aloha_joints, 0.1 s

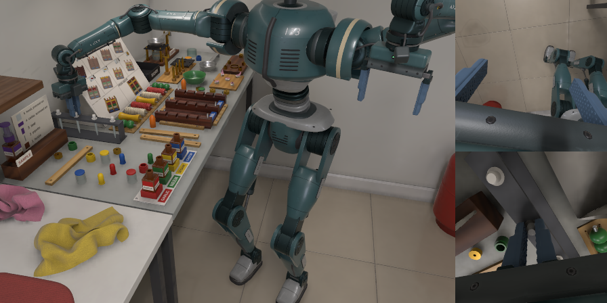R joints 94 76 -113 62 -81 74 -106, 416 -624 92, 0 -1 -100, -100 -1 0, 12. L joints 16 119 5 114 125 -98 24, 305 396 373, 0 0 -100, 0 -100 0, 110. Torso joints 405. Base. Camera 1174 567 753, -70 -48 -53, -57 82 1
[0.284, 2.071, 0.088, 1.994, 2.176, -1.703, 0.415, 1.00, 1.645, 1.333, -1.968, 1.089, -1.407, 1.287, -1.852, 0.11, 0.405, 0.000, 0.000, 0.000]

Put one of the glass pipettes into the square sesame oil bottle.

[0.284, 2.071, 0.088, 1.994, 2.176, -1.703, 0.415, 1.00, 1.646, 1.333, -1.967, 1.089, -1.408, 1.289, -1.851, 0.07, 0.405, 0.000, 0.000, 0.000]
